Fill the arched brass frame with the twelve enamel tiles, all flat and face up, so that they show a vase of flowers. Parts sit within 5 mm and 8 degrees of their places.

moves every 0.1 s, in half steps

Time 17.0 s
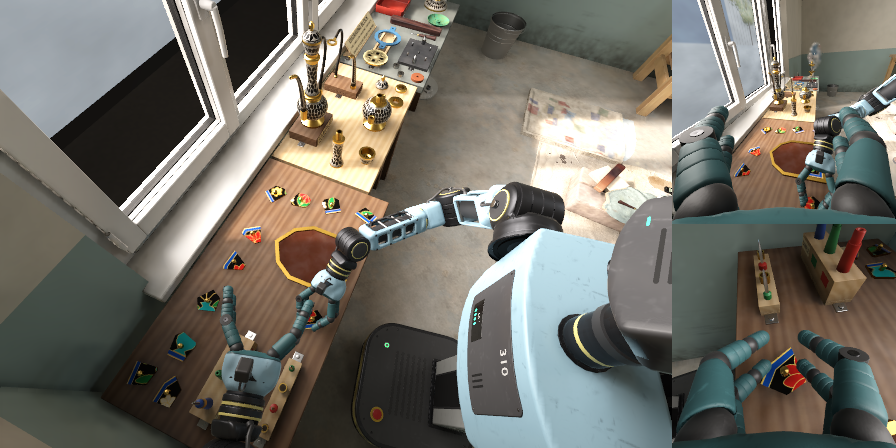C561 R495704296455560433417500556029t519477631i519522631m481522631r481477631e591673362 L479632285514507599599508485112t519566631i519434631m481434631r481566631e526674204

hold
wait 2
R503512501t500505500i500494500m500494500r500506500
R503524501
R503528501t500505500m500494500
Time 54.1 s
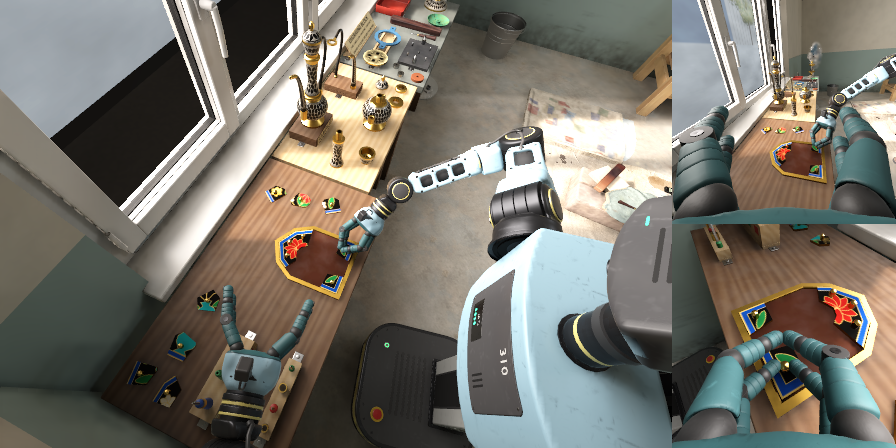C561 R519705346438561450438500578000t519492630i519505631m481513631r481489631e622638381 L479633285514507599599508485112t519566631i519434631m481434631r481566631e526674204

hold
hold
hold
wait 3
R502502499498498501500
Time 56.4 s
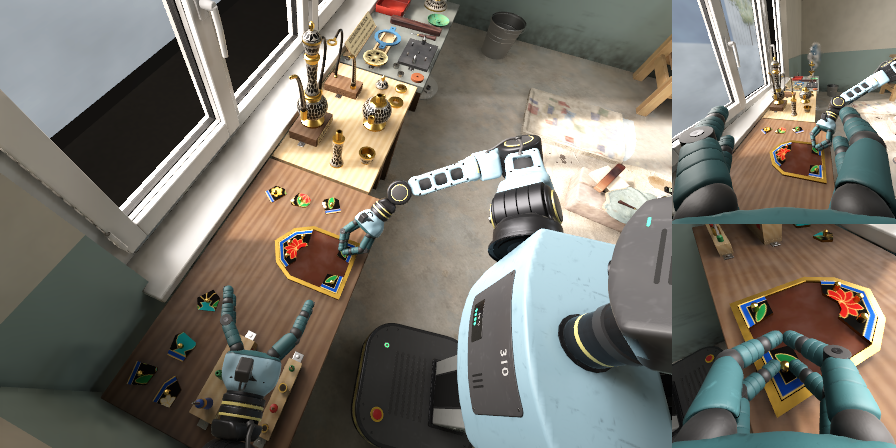C561 R520708346437559449437500578001t519490630i519507630m481513631r481488631e623643379 L479633285514507599599508485112t519566631i519434631m481434631r481566631e526674204

Rt500489501i500513501m500507500r500492500
Rm500507500r500491500
Ri500506500m500507501r500492501
Rm500506501r500493501
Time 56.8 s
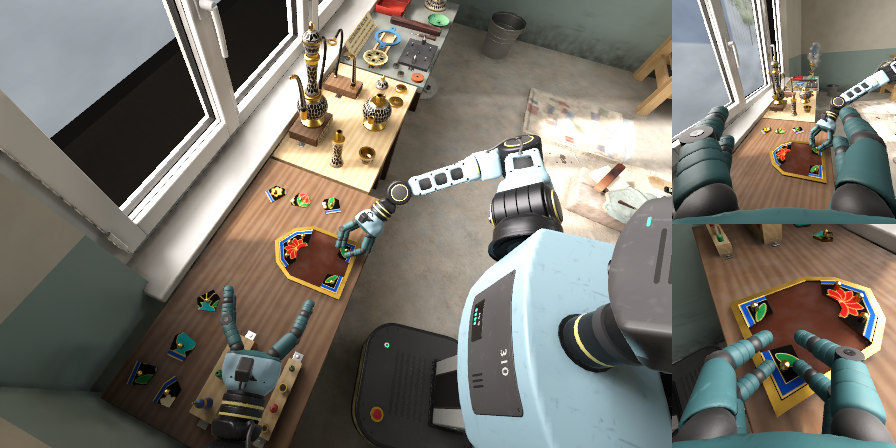C561 R520708346437559449437500578023t519481631i519519631m481518630r481481631e623643379 L479632285514507599599508485112t519566631i519434631m481434631r481566631e526674204

Rm500506501r500494501
hold
hold
hold
R502486499t500497500i500503500m500504501r500494501
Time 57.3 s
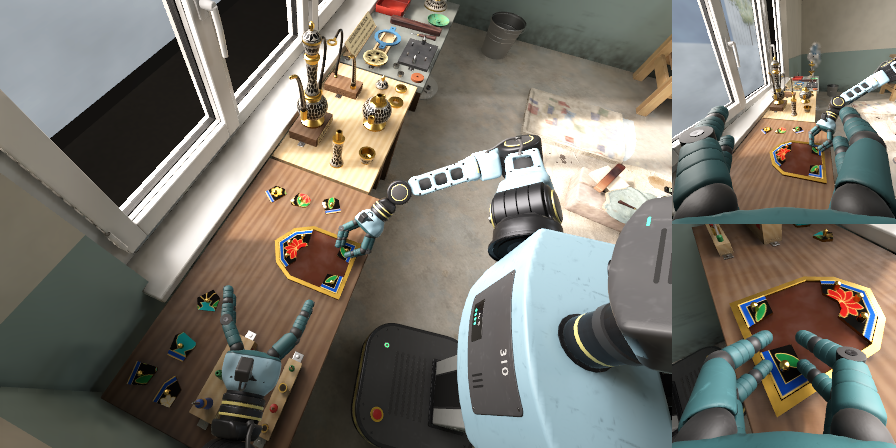C561 R520708346438559449437500578023t519481631i519520631m481523631r481479631e623643379 L479633285514507599599508485112t519566631i519434631m481434631r481566631e526674204

R501468502m500501500
R497446517500506500500m500499500r500497501
R491436537502516499500r500502500e523486492
R480446571502528499500e527512478
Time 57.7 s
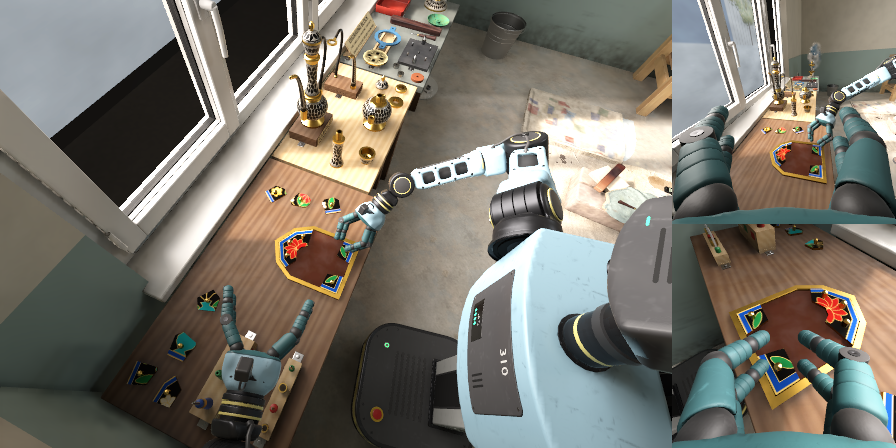C561 R519700350436560452441500580029t519478631i519522631m481523631r481475632e625640379 L479632285514507599599508485112t519566631i519434631m481434631r481566631e526674204

R471462599502540499500e519522478
R467482619500546500500e504516489
R465498624500550500500
R466510622502548499500
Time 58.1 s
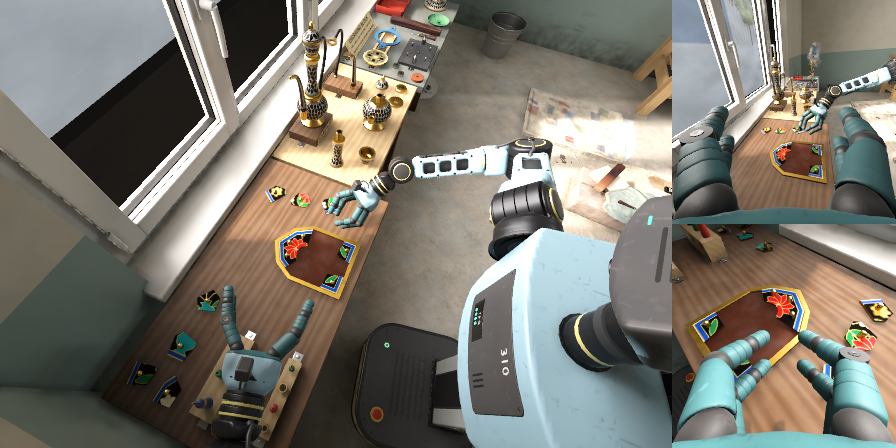C561 R513698369426560469462501592029t519478631i519523631m481523631r481477632e627642377 L479632285514507599599508485112t519566631i519434631m481434631r481566631e526674204

R468518616502546499500
R473524599502538499500
R480530580503532501500
R487530552503522501500e476496515
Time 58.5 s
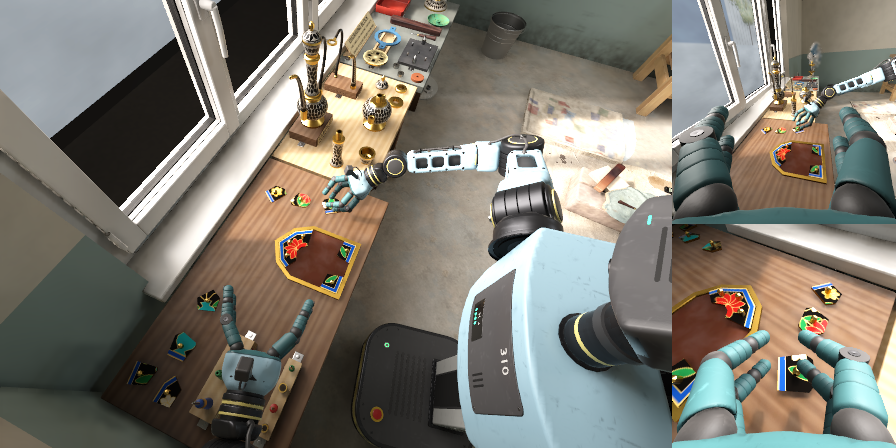C561 R509702385422561485482501598029t519478631i519523631m481523631r481477632e623642379 L479633285514507599599508485112t519566631i519434631m481434631r481566631e526674204

R493528532502514499500
R498520514
R500510504
hold
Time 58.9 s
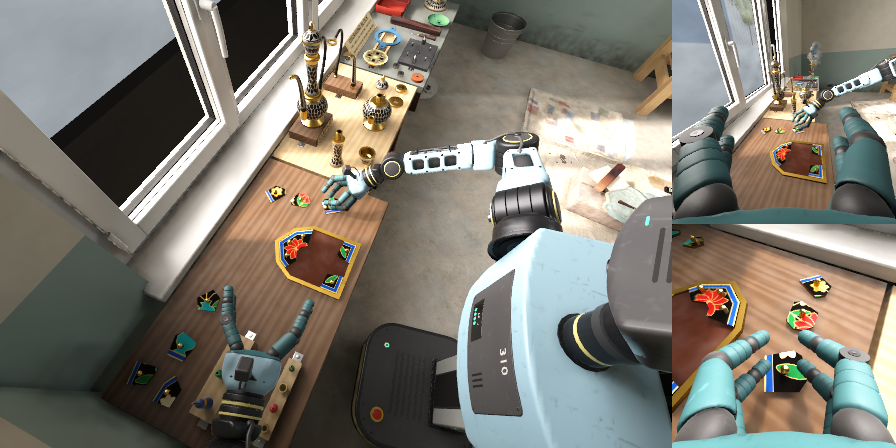C561 R508705388421561489486500599029t519478631i519523631m481523631r481477632e620642380 L479633285514507599599508485112t519566631i519434631m481434631r481566631e526674204

hold
hold
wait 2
R502510499t500506500i500494500m500494500r500506500
R502520499
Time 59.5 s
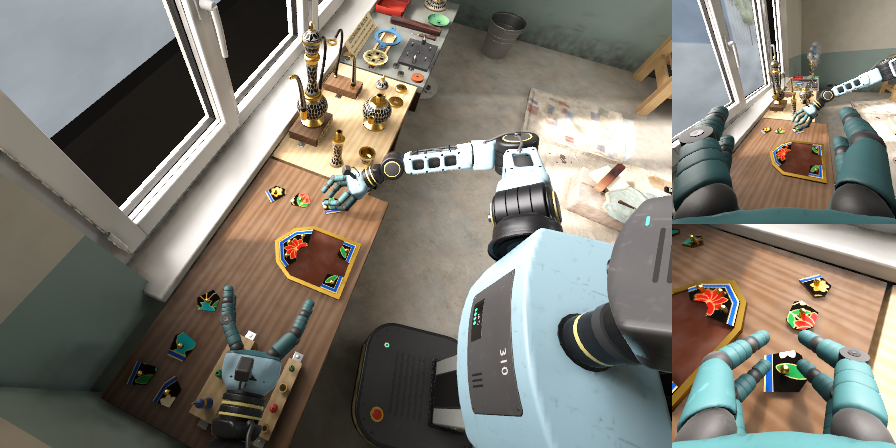C561 R508705388422561489486500599029t519478631i519523631m481522631r481477632e620642381 L479632285514507599599508485112t519566631i519434631m481434631r481566631e526674204

R502526499t500506500r500506500
R501520497t500506500i500494500m500494500r500506500
R501512497t500506500i500494500m500495500r500506500
Rt500506500i500494500m500495500r500506500
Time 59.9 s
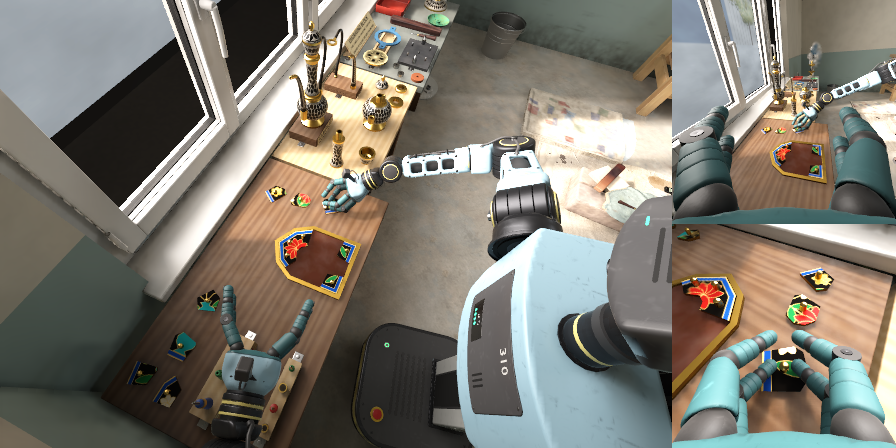C561 R508709388421561489486500599012t519487632i519515631m481515631r481485632e619644380 L479632285514507599599508485112t519566631i519434631m481434631r481566631e526674204

Rt500506500i500494500m500494500r500506500
Rt500506500i500494500m500497500r500507500
Rt500506499i500494499m500499499r500507499
Ri500494500m500500499r500502499
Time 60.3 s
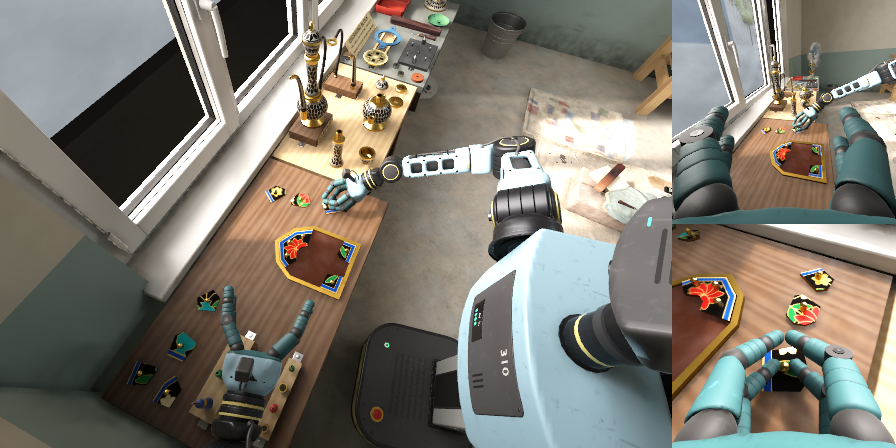C561 R508709388421561489486500599000t519494631i519508631m481513632r481488632e619644380 L479632285514507599599508485112t519566631i519434631m481434631r481566631e526674204

Rt500503498i500495498m500492497r500508497
Rr500507497
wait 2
R502500499
R502496499
R502490499
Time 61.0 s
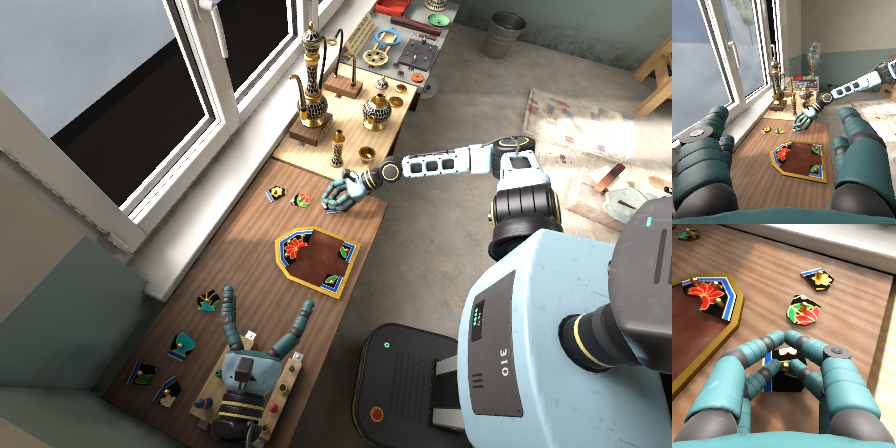C561 R508709388422561489486500599000t519494631i519507631m481512631r481489632e619644380 L479633285514507599599508485112t519566631i519434631m481434631r481566631e526674204

R502482499
R502474499
R501468497
R501468497
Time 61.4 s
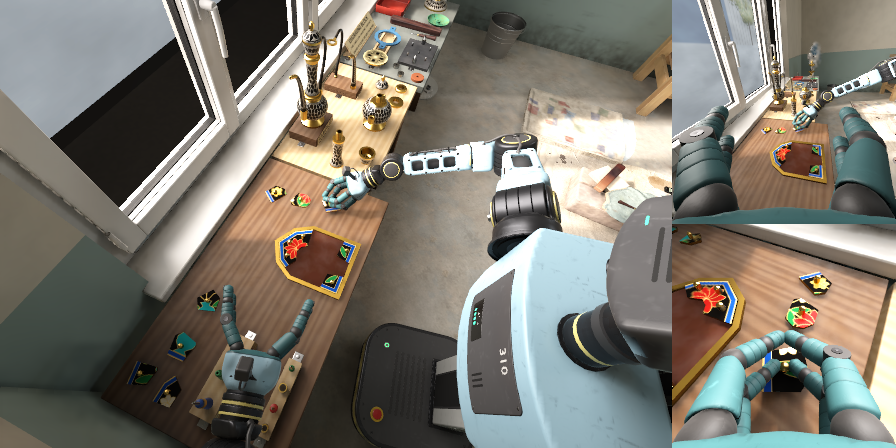C561 R508706388422561489486500599000t519494631i519507631m481512631r481489632e620642380 L479632285514507599599508485112t519566631i519434631m481434631r481566631e526674204

R501472497e503482505
R501480497e502488504
Re501492502
hold
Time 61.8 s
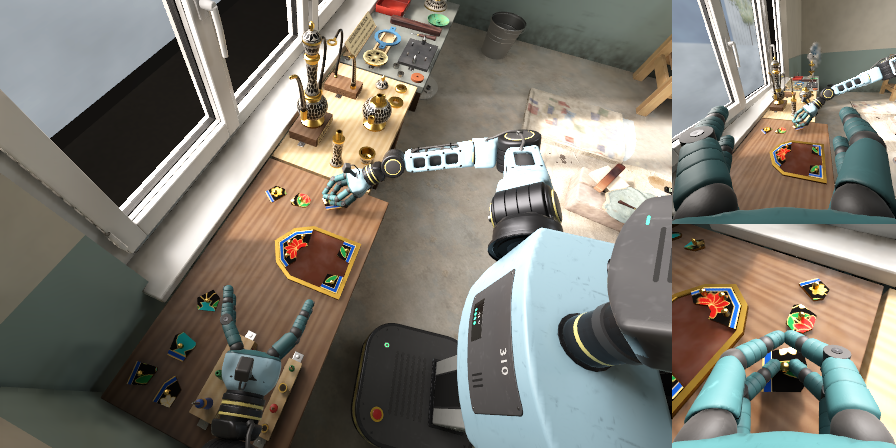C561 R508703388422561489486500599000t519494631i519507631m481512631r481489632e621640381 L479632285514507599599508485112t519566631i519434631m481434631r481566631e526674204

hold
R502498499t500502499i500497498
hold
hold
R501496497
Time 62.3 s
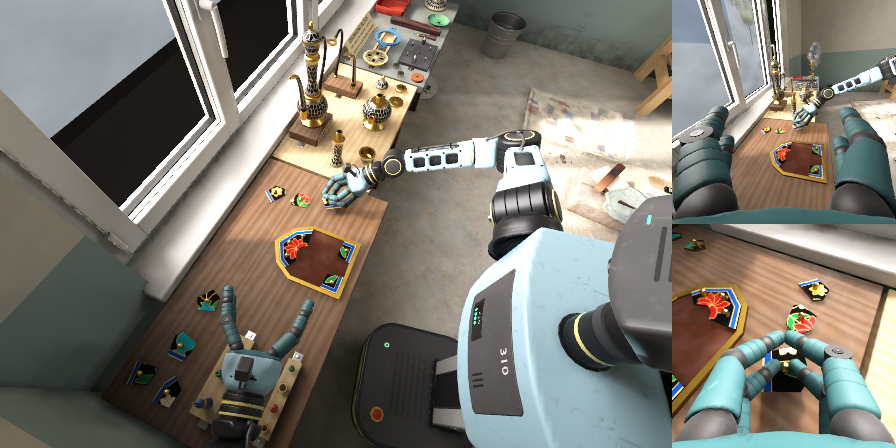C561 R508703388422561489486500599000t519494630i519507630m481512631r481489632e621640381 L479633285514507599599508485112t519566631i519434631m481434631r481566631e526674204

R500486487500504500500
R497478470500508500500e504484505
R493474442500514500500e513512490
R486472418500522500500
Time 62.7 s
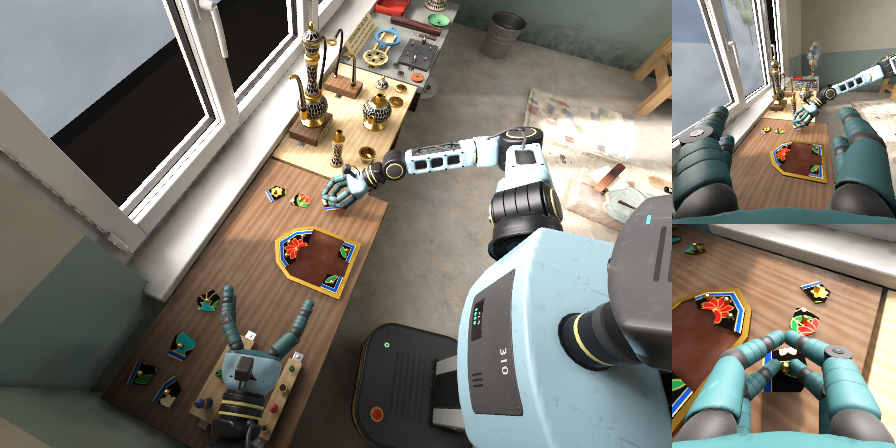C561 R507701386422561491488500599000t519494630i519507630m481512631r481489632e621639381 L479633285514507599599508485112t519566631i519434631m481434631r481566631e526674204

R482476394501530502500
R475476379501536502500
R472478368501540502500
R470482364501542502500
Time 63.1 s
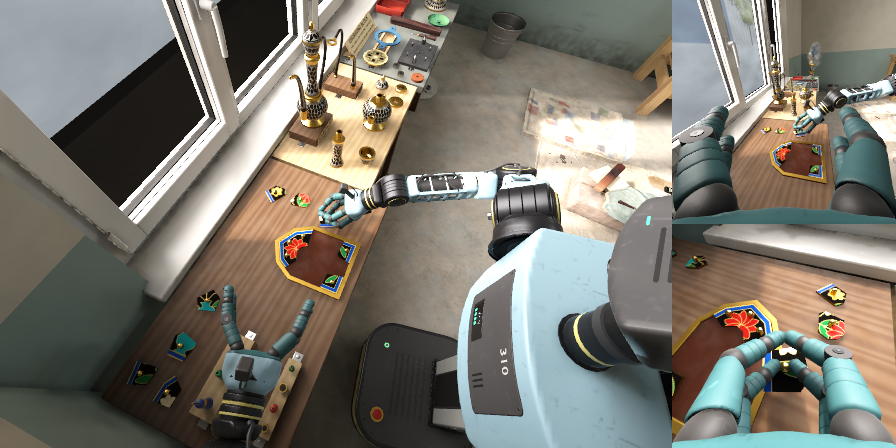C561 R504698367422562505507500600000t519494630i519507630m481512631r481489632e624660366 L479632285514507599599508485112t519566631i519434631m481434631r481566631e526674204

R469490362499542503500e450626349
R471496361499542503500e443604344
R473504365499540503500e441578344
R474508373501536502500e444556352
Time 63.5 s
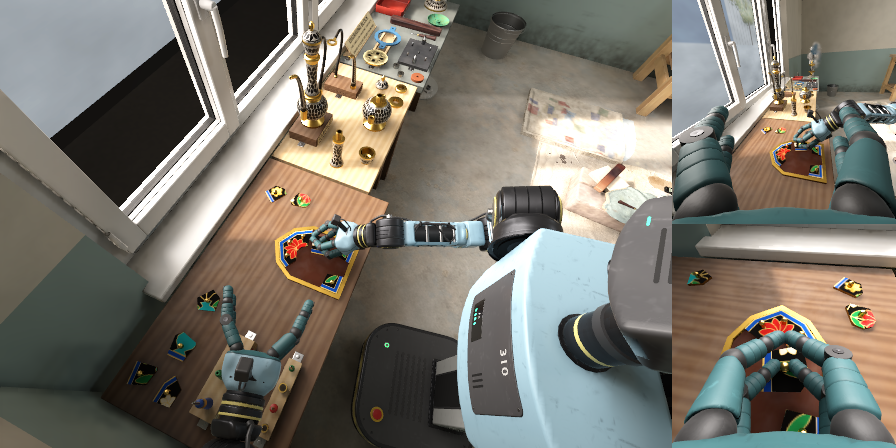C561 R499698345425561523530501595000t519494630i519507630m481512631r481489632e615679341 L479633285514507599599508485112t519566631i519434631m481434631r481566631e526674204

R481520397501528502500e458534381
R486532423501520502500e473516413
R494538454500512500500e488506450
R498534477
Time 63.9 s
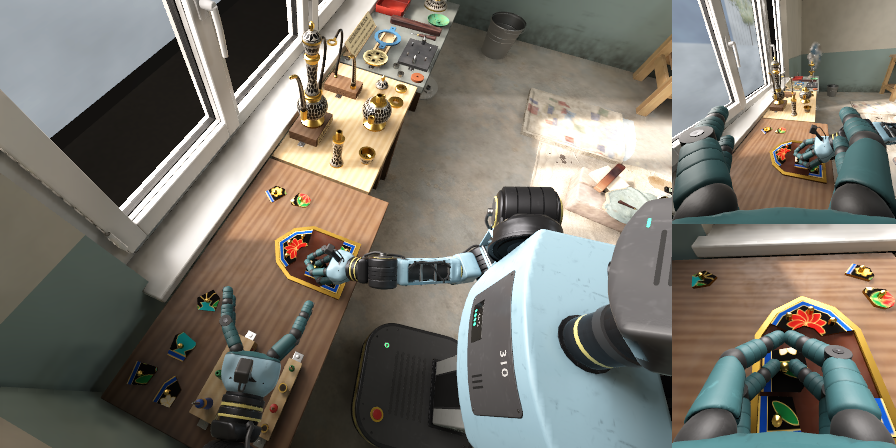C561 R496702331428561534543501590000t519494630i519507630m481512631r481489632e610684324 L479632284514507599599508485112t519566631i519434631m481434631r481566631e526674204

R501524493
R502512499500500500500
hold
hold
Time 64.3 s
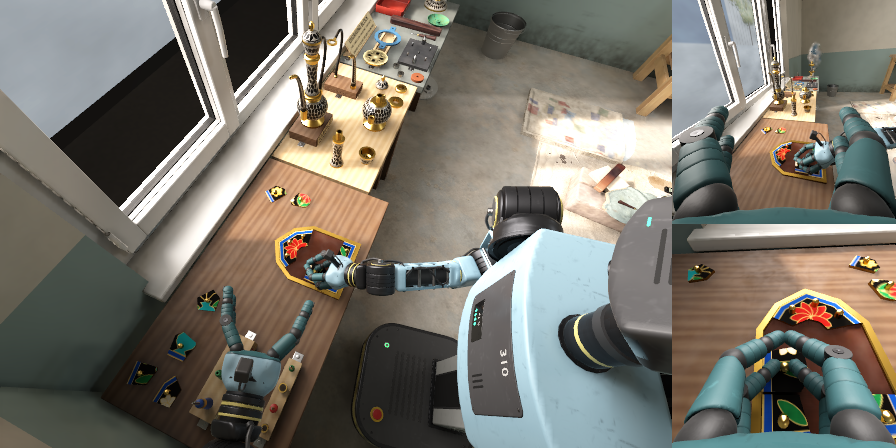C561 R496705330429561534544501590000t519494630i519507630m481512631r481489632e610683323 L479633285514507599599508485112t519566631i519434631m481434631r481566631e526674204

hold
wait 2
R502502499
R502504499497498499500
R502508499
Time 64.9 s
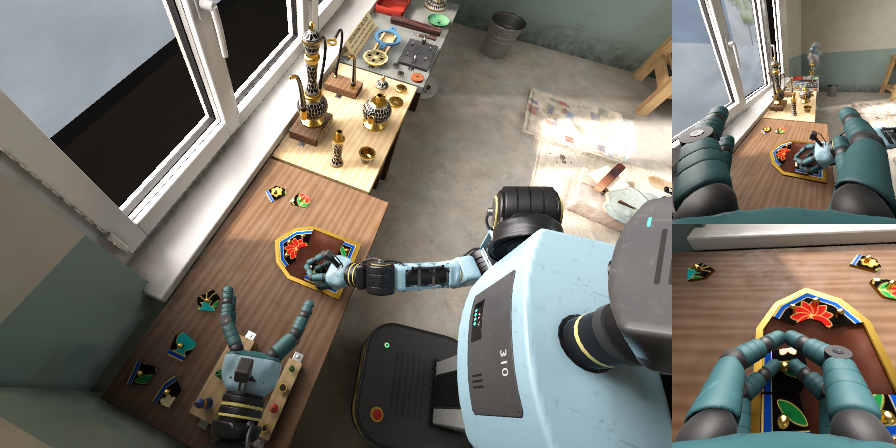C561 R496706330429561534544501590000t519494630i519507630m481512631r481489632e610683323 L479633285514507599599508485112t519566631i519434631m481434631r481566631e526674204

R503508501
R504508498
R505508496
R504506494
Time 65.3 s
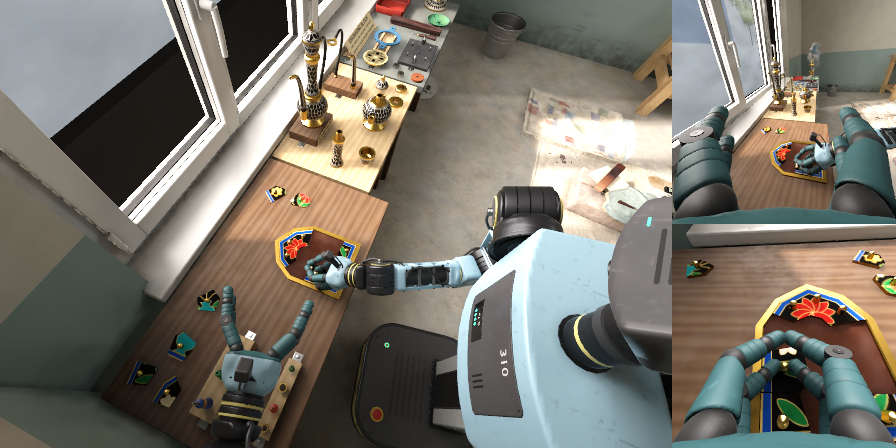C561 R496708329429562533543502590000t519494630i519507630m481512631r481489632e611683324 L479633285514507599599508485112t519566631i519434631m481434631r481566631e526674204

R502504495
R501502497
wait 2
Rt500500499i500499499m500494498r500505498
Rt500494500i500504500m500499499r500500499
Rt500488501i500511501m500505500r500494500
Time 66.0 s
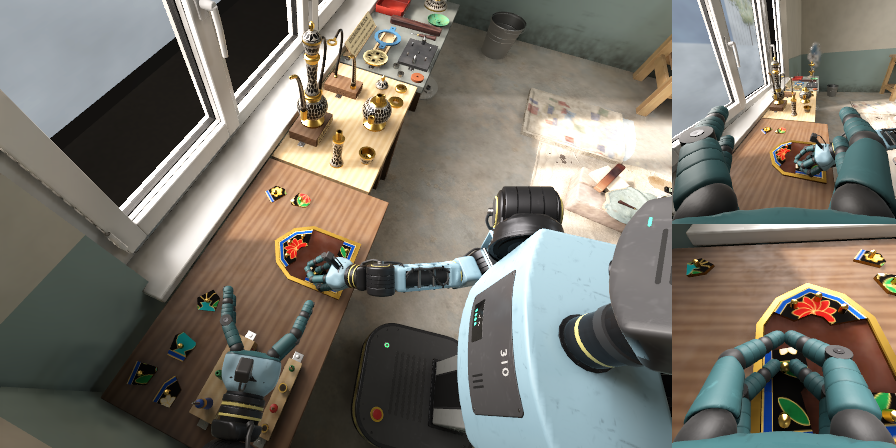C561 R496708329429562533543501590000t519493630i519508630m481513631r481489632e611683323 L479633285514507599599508485112t519566631i519434631m481434631r481566631e526674204

Rt500487501i500512501m500507500r500492500
Rm500507500r500492500
Rt500496500m500507500
Rm500506500r500498500
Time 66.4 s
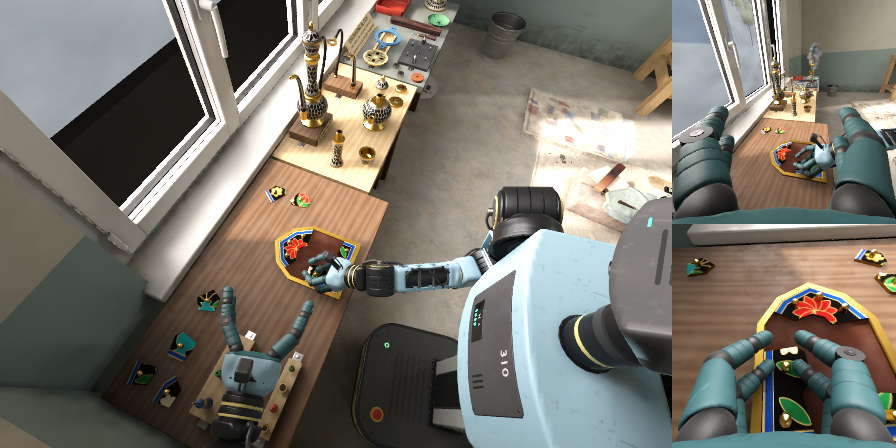C561 R496708329429562533543501590023t519480631i519519631m481518631r481481632e611683323 L479633284514507599599508485112t519566631i519434631m481434631r481566631e526674204

Rm500505500
hold
Rm500504501
R501496502m500503501r500500499
R501492502m500502501
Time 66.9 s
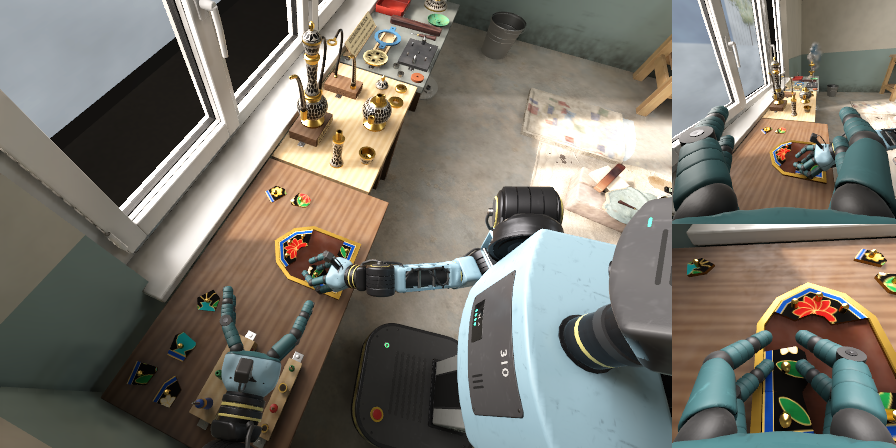C561 R496708329429562533543502590024t519480631i519520631m481521631r481480631e611683323 L479632285514507599599508485112t519566631i519434631m481434631r481566631e526674204

R501484502
R502474499m500498500
R502464499m500497500
R502460499
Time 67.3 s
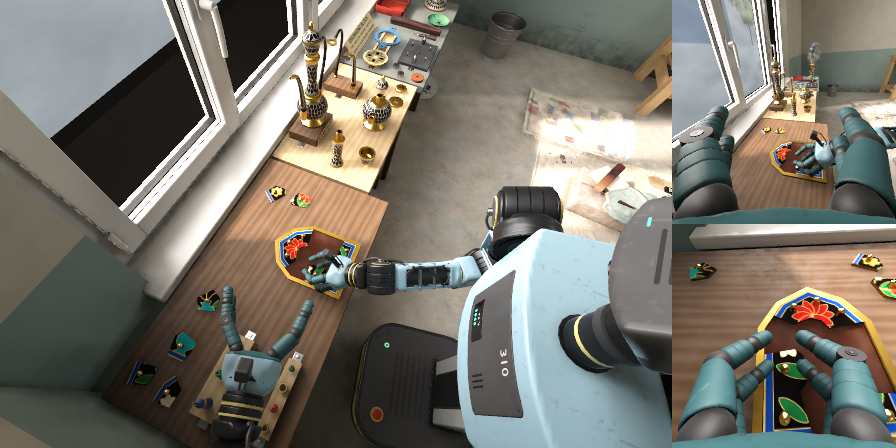C561 R496705329429562533543502590024t519480631i519520631m481522631r481480631e610683323 L479632285514507599599508485112t519566631i519434631m481434631r481566631e526674204

R502464499
hold
hold
hold
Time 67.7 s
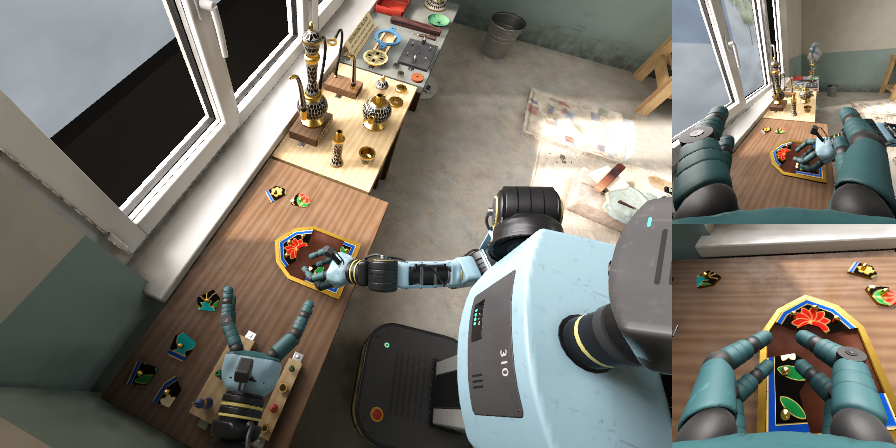C561 R496700329429562533543502590024t519480631i519520631m481520631r481480631e609684323 L479633285514507599599508485112t519566631i519434631m481434631r481566631e526674204

hold
hold
B500499497
B501496489
B503491476
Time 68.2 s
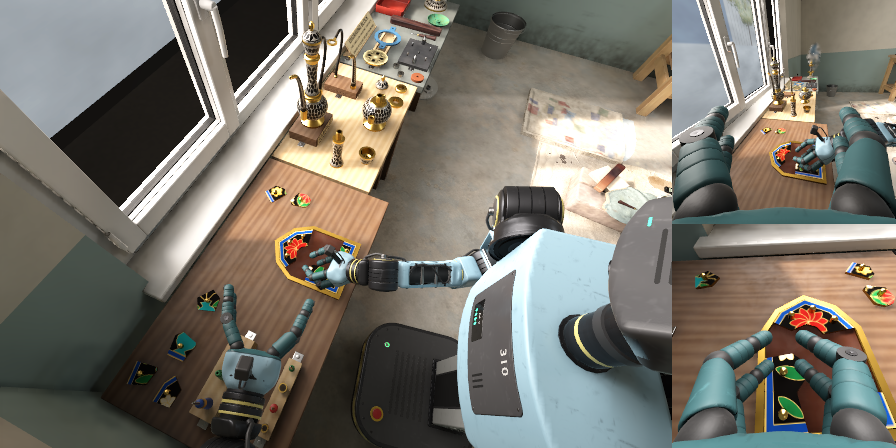C561 R497700330429562534544501590024t519480631i519520631m481520631r481480631e610684323 L479632285515507599598508485112t519566631i519434631m481434631r481566631e526674205

R502500504 B504487463
Re497500508 B505483452
B505479442
B506475433
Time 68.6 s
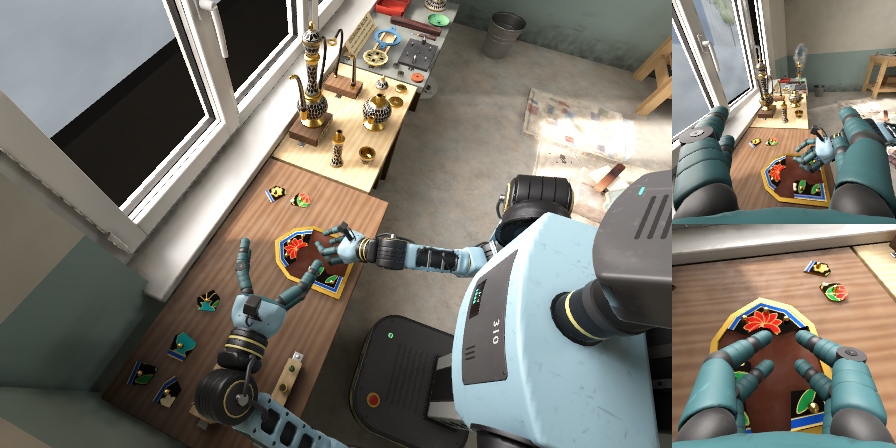C561 R507700350434562543556501583024t519480631i519520631m481520631r481480631e618684328 L483633308528507596595508471112t519566631i519434631m481434631r481566631e519674222

B506473427
B507472423
B507471421
B507471421
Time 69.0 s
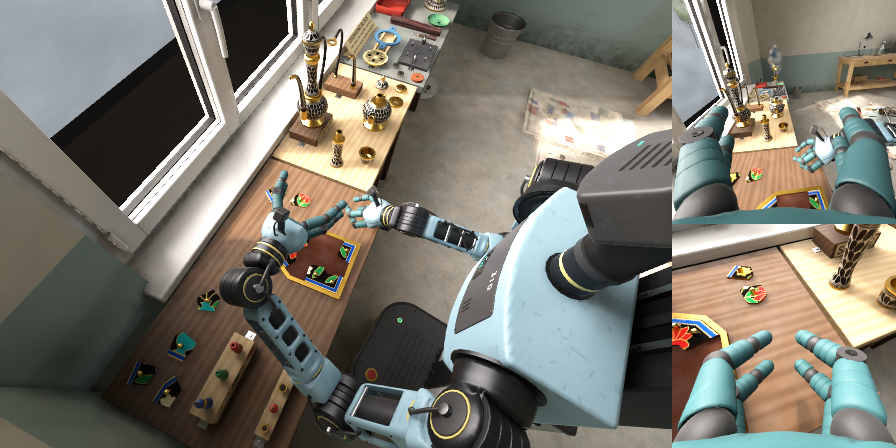C561 R529700380445562556573502569024t519480631i519520631m481520631r481480631e633684334 L497633344549507587587508451112t519566631i519434631m481434631r481566631e513674252

B506472423
B506474427
B506476434
B506480443
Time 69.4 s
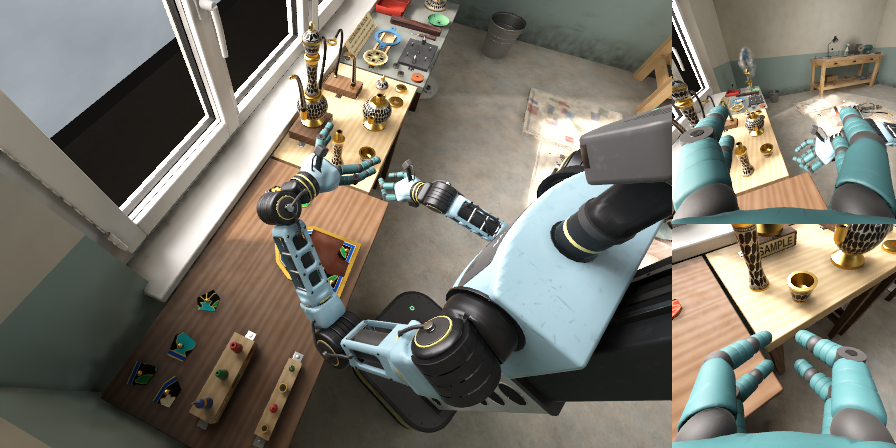C561 R557700402458562567586502552024t519480631i519520631m481520631r481480631e648684336 L518632375566507575574508433112t519566631i519434631m481434631r481566631e513674281

B505483453
B503487465
B502492477
B501497490
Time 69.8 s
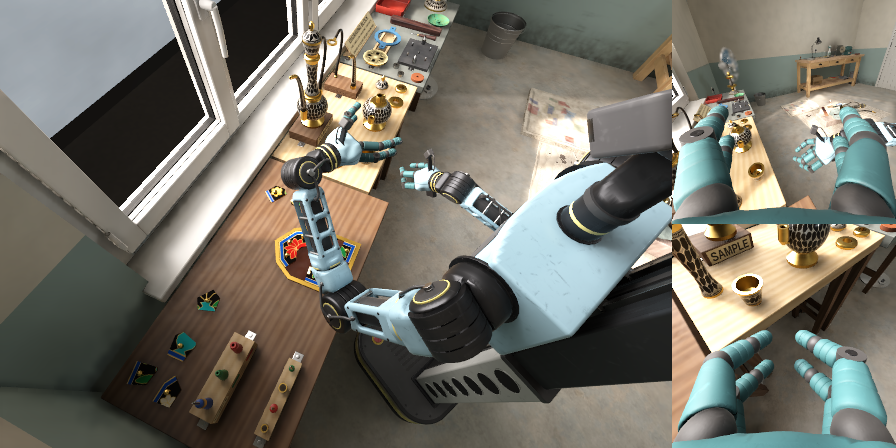C561 R573700412466562571591502542024t519480631i519520631m481520631r481480631e656684335 L531633389574507567566508426112t519566631i519434631m481434631r481566631e516674296

hold
hold
hold
hold
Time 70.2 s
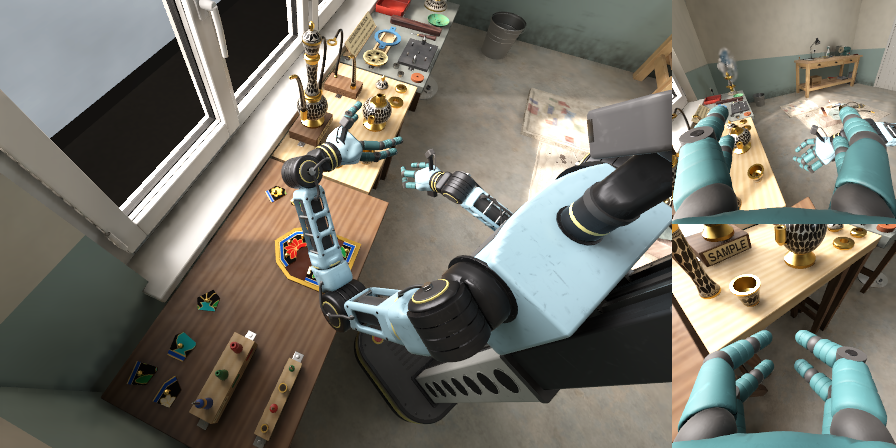C561 R573700412466562571591501542024t519480631i519520631m481520631r481480631e656684335 L531633388574507567566508426112t519566631i519434631m481434631r481566631e516674296

hold
L502496499501500497500
L503484501500498487500e500500500
L504468505500498471500e502502499
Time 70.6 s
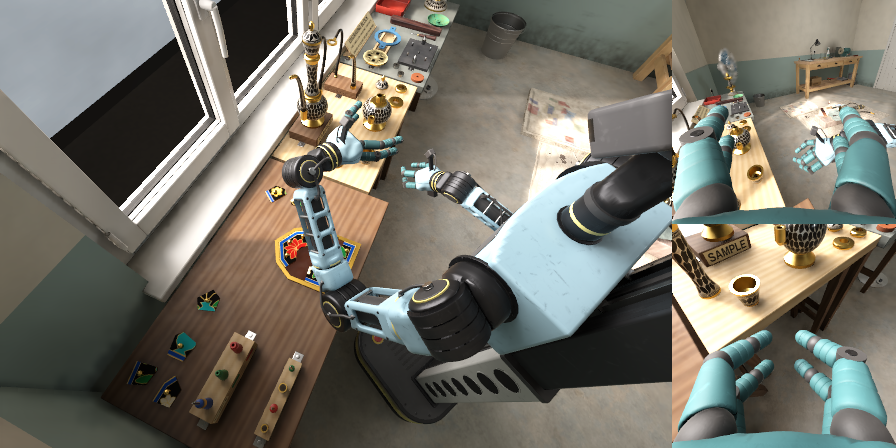C561 R573700412466562571591502542024t519480631i519520631m481520631r481480631e656684335 L531632389574505567567507426112t519566631i519434631m481434631r481566631e516674296

L504448509499496454500e504502498
L497428512497496433500e508504498
L486410513495498409500e510506498
L468396513492500387500e512508497
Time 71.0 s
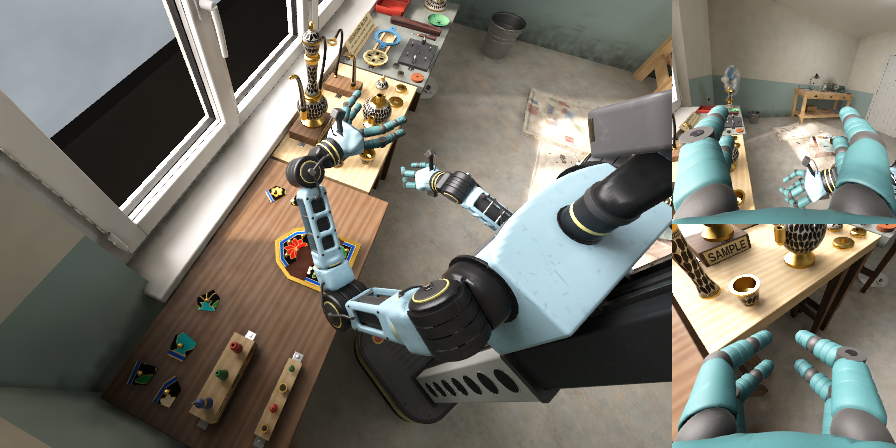C561 R573700412466562571591502542024t519480631i519520631m481520631r481480631e656684335 L531621391571483568566484427112t519566631i519434631m481434631r481566631e517675296

L442392514487504367500e515510495
L413400516482510347500e517510494
L382424522475518328500e519512493
L355462530471526310500e523514492
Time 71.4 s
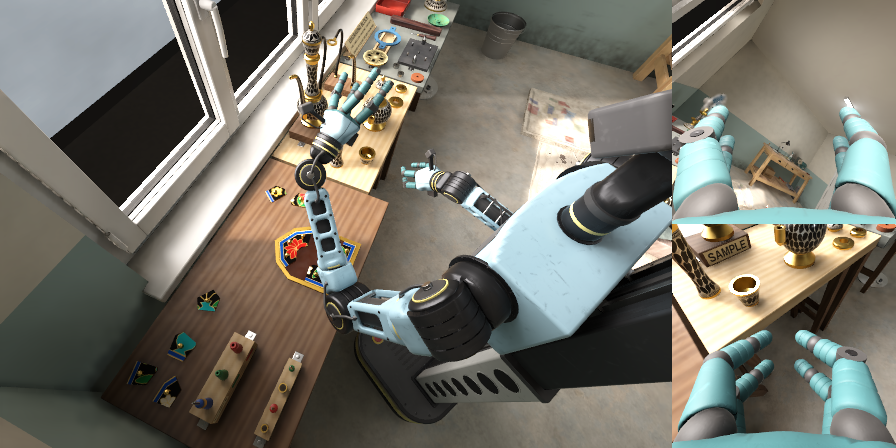C561 R573700412466562571591502542024t519480631i519520631m481520631r481480631e656684335 L519604394543443570529436429112t519566631i519434631m481434631r481566631e518676295

L332512538468534294500e523514494
L319560542470544280500e522512494
L322602539478554272500e518508496
L345634537486560271500e512506497
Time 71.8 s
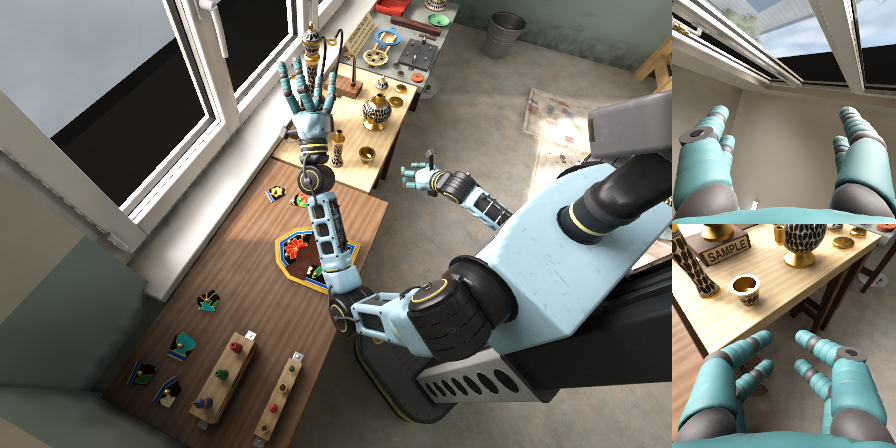C561 R573700412466562571591502542024t519480631i519520631m481520631r481480631e656684335 L493606399491436576446439443112t519566631i519434631m481434631r481566631e521677294

L382660540491562272500e506502499
L425674542493560276500e498498501
L461672540491556281500
L495668537486552286500e476486509
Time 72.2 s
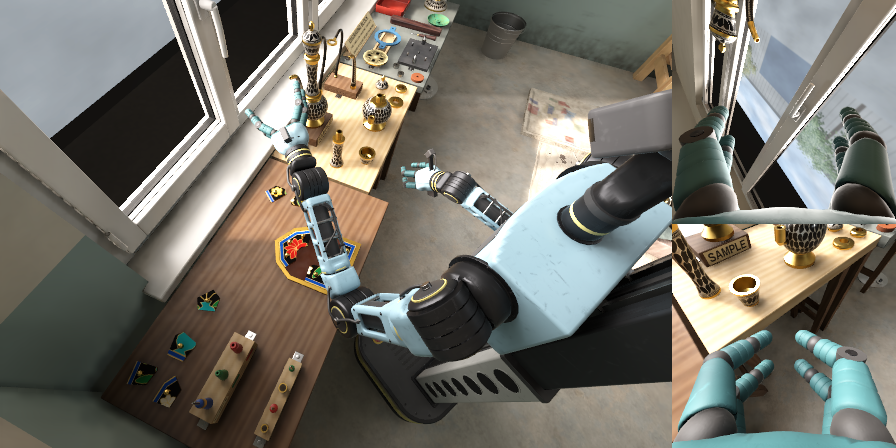C561 R573700412466562571591502542024t519480631i519520631m481520631r481480631e656684335 L472632406461476589413541472112t519566631i519434631m481434631r481566631e520677293

L520672533471542286500e458476513
L534674517456530291500e444464517
L539662493439518303500e433454518
L541632465431508323500e434450515
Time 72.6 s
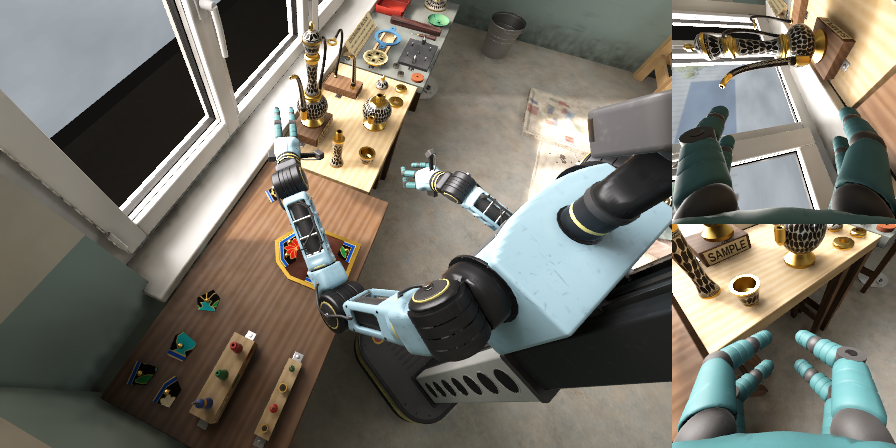C561 R573700412466562571591502542024t519480631i519520631m481520631r481480631e656684335 L476666411492533594513594468112t519566631i519434631m481434631r481566631e513673295

L539594447429502343500e438450513
L536558435431498367500e445452510
L529532434437496388500e453456509
L522512439445496411500e461462507
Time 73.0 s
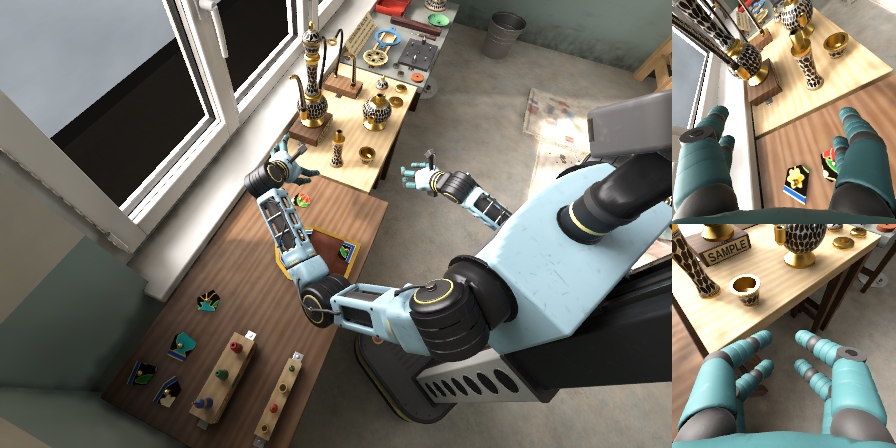C561 R573700412466562571591502542024t519480631i519520631m481520631r481480631e656684335 L483679403527556578568547443112t519566631i519434631m481434631r481566631e505666297

L517500450457496432500e472470506
L509496463470498454500e480478505
L505494478481500474500
hold
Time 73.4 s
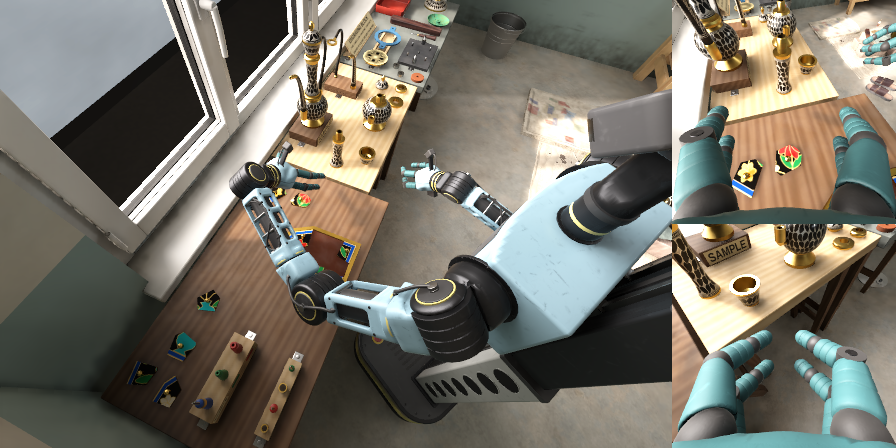C561 R573700412466562571591502542024t519480631i519520631m481520631r481480631e656684335 L486679395549558565579502438112t519566631i519434631m481434631r481566631e501662297

hold
hold
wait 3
L504498498
hold
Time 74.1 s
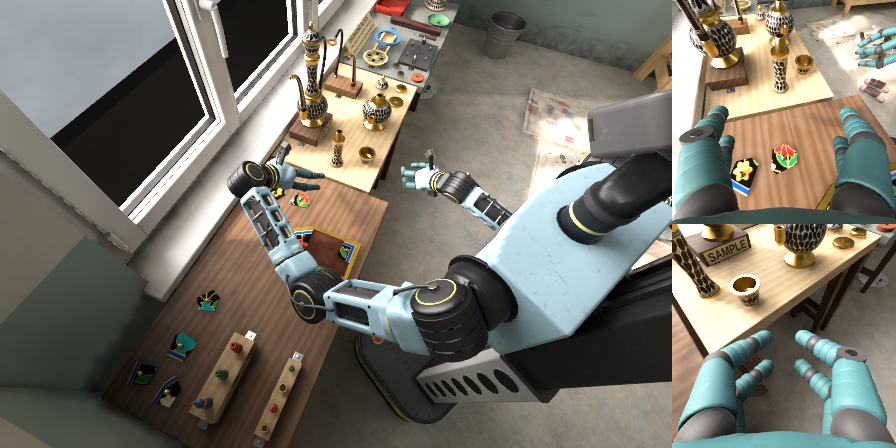C561 R573700412466562571591502542024t519480631i519520631m481520631r481480631e656684335 L486679394550559563579500438112t519566631i519434631m481434631r481566631e501662297

hold
hold
L502512499t500495500i500505500m500505500r500495500
L502526499t500488500i500512500m500512500r500488500
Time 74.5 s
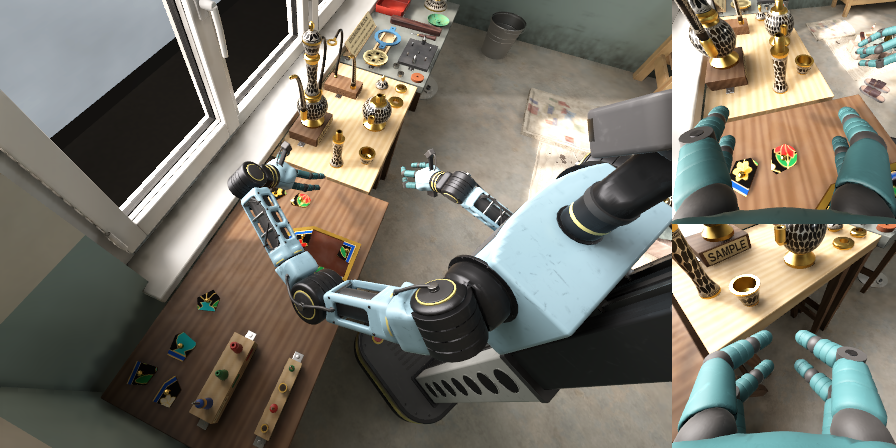C561 R573700412466562571591502542024t519480631i519520631m481520631r481480631e656684335 L486680394550559564579500438111t519563631i519436631m481436631r481564631e501662297

L502552499t500488500i500512500m500512500r500488500
L501570497t500489500i500511500m500511500r500489500
L501586497500498500500t500489500i500511500m500511500r500489500
L504592498t500489500i500511500m500511500r500489500
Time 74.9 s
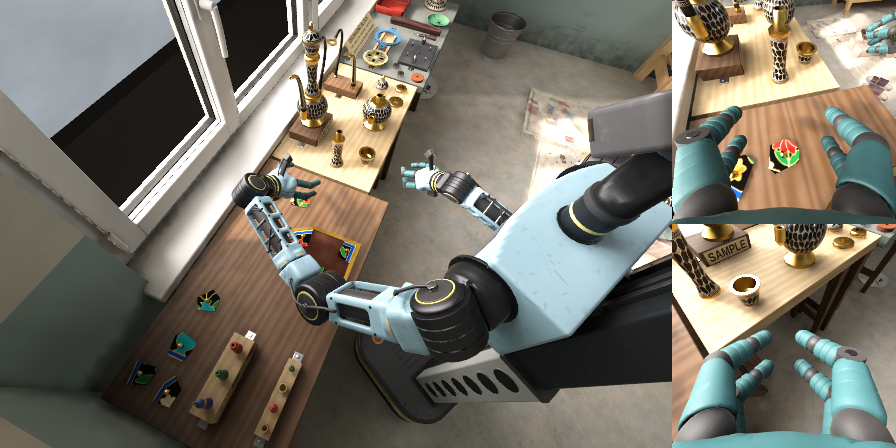C561 R573700412466562571591502542024t519480631i519520631m481520631r481480631e656684335 L486691394550559564579500438082t519548631i519450631m481450631r481550631e502664297

L504584498t500489500i500511500m500511500r500489500
L504572498t500489500i500511500m500511500r500489500
L501554497t500489500i500511500m500511500r500489500
L502538499t500489500i500511500m500511500r500489500
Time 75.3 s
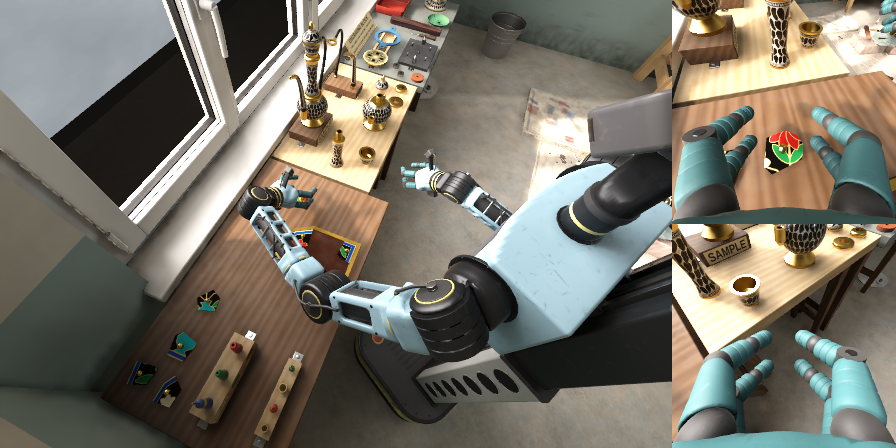C561 R573700412466562571591502542024t519480631i519520631m481520631r481480631e656684335 L486703394550558564579500439057t519535631i519462631m481462632r481538631e505665298

Lt500488500i500512500m500512500r500488500
L502510499t500489500i500512500m500512500r500488500
Lt500494500i500510500m500507500r500490500
Lt500496500m500506500
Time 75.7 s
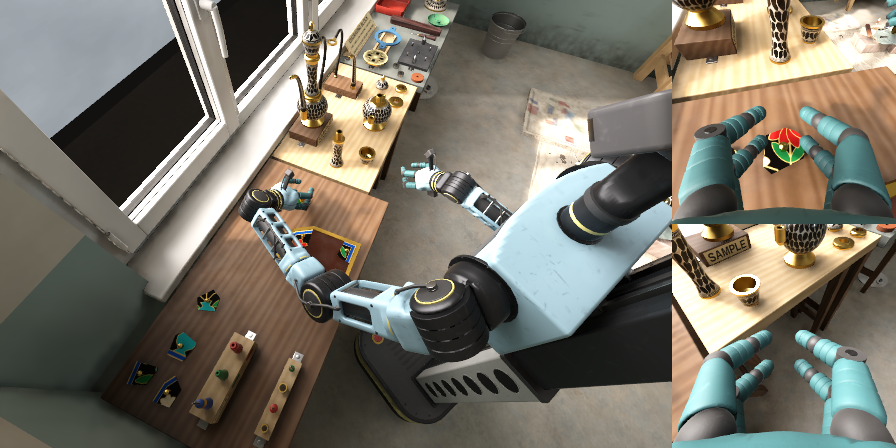C561 R573700412466562571591502542024t519480631i519520631m481520631r481480631e656684335 L486705394550559564579500439033t519524631i519475632m481474632r481525632e505665299

Lt500496499i500505499m500505499r500495499
Lt500493498i500509497m500510497r500491497
Lt500500499i500501500m500502500r500499500
Lt500502500
